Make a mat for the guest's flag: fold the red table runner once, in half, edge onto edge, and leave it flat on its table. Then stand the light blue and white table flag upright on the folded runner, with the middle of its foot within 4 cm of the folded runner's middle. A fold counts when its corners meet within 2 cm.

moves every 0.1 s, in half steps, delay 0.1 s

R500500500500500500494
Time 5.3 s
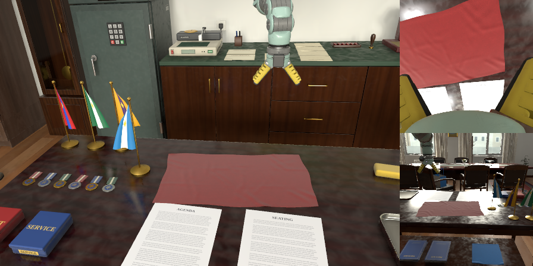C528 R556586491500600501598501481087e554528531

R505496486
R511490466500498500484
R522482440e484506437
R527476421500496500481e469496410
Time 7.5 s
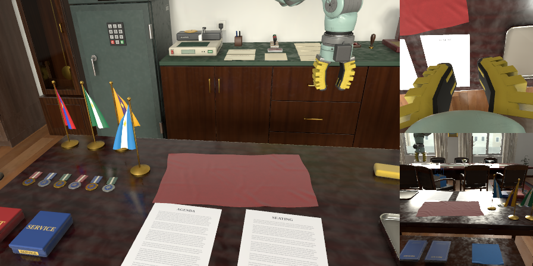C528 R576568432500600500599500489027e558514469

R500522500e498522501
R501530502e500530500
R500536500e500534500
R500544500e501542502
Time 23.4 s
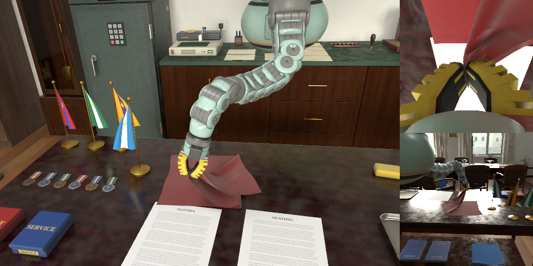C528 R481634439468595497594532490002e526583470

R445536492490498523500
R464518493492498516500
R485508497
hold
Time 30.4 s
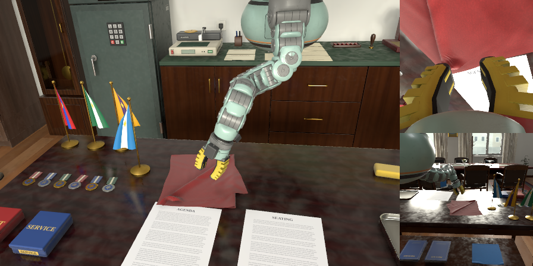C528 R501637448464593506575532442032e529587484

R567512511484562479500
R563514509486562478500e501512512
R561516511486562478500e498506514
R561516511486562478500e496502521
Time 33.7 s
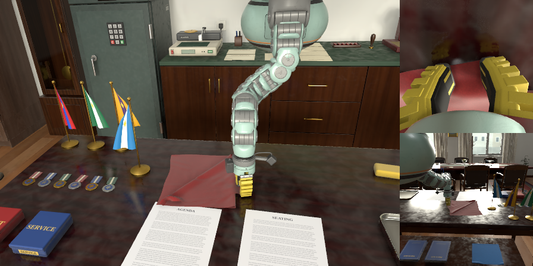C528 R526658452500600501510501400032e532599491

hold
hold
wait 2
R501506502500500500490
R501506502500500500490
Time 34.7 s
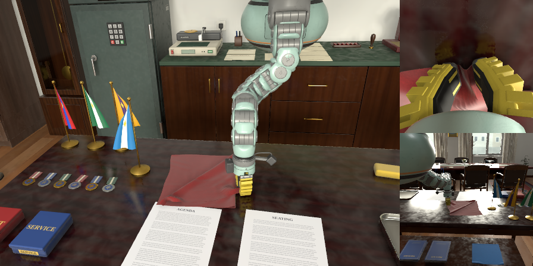C528 R526658452500600500510500400015e532599491

R500504500500500500494
hold
hold
hold
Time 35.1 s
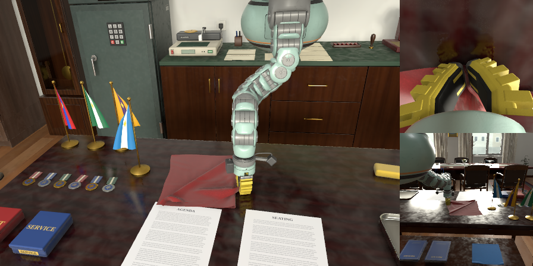C528 R526658451500600501509501400004e532599491

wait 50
R501502502
hold
R501500502
R498498501
hold
hold
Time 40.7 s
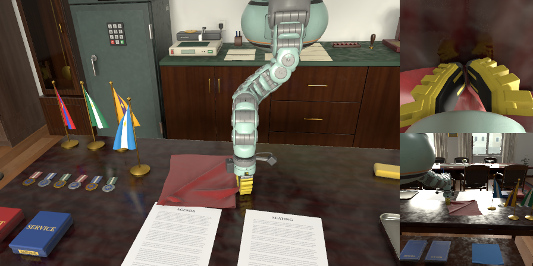C528 R526658452500600501509501400004e532599491

R500500500
hold
hold
R500500500500500500509
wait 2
R500498500
hold
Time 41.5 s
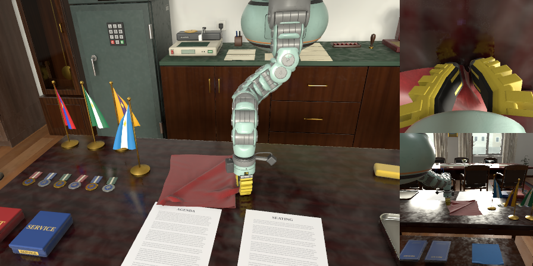C528 R526658452500600501509501400015e532599491

R500500500
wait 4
R500500500500500500492
R500500500500500500492
R500500500500500500492
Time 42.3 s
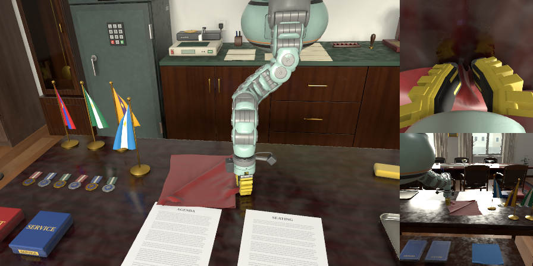C528 R526658452500600501509501400015e532599491

hold
R500500500500500500495
hold
hold
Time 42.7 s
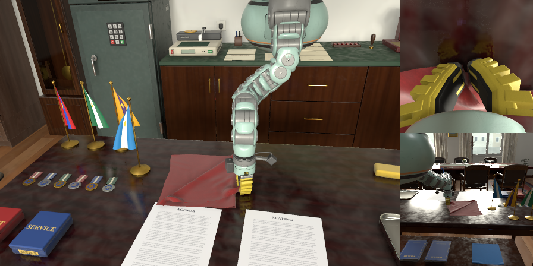C528 R526658452500600501509501400006e532599491

hold
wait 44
R496486501
R491470502
R487462500497500500500
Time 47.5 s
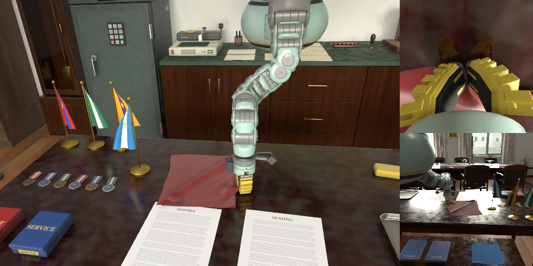C528 R526657452500600501509501400003e532599491

R490466500
R494480502
hold
R500500500
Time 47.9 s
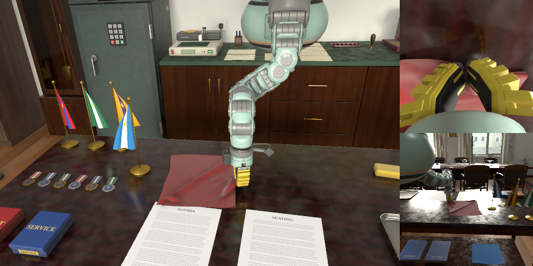C528 R524650452500600500509500400003e529595492

hold
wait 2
R485486509501494502500
R469472519500486503500
R457462526499480506500
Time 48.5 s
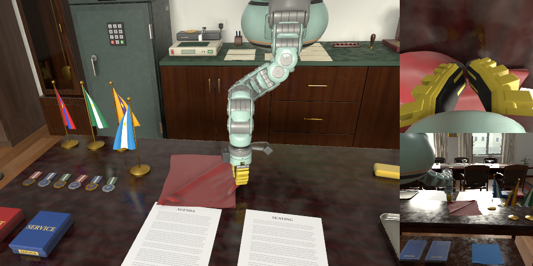C528 R521647454499600500514500401003e528594494

R454462528499480506495e477482526
R453462531501478504500
R458470527502482503500
R477484513
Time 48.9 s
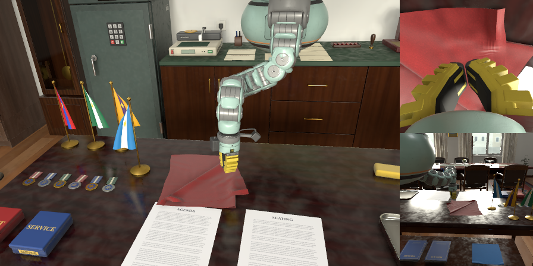C528 R513641459496600499527500404000e524591498

R495496504500496500500
R503502500
hold
hold
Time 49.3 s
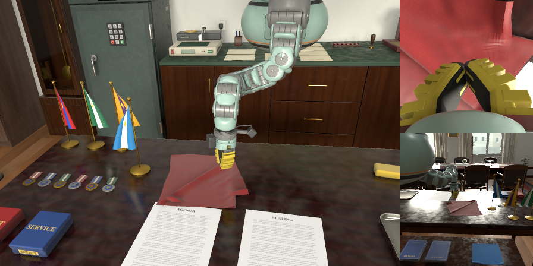C528 R511640460496600500529501404000e523589500

R518506491499506498510
R541514481500514497522
R564524471501522494500
R571526465501524494530
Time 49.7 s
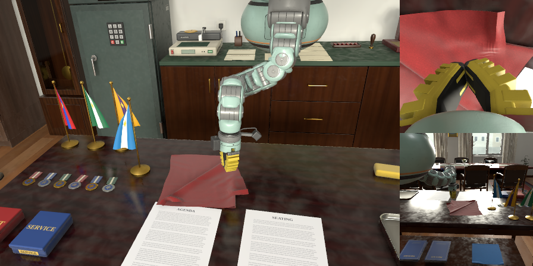C528 R518642457498600500521500402000e526592497

R565524470499522496500e526516472
R550518476500518497500e518504478
R524510489
R509502495
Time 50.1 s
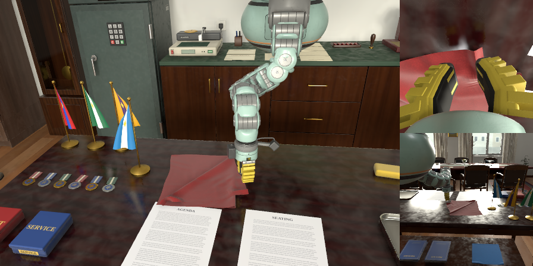C528 R528646452500600500509500400028e529594493

hold
hold
hold
R494516492500500500493
R489534486500500500492
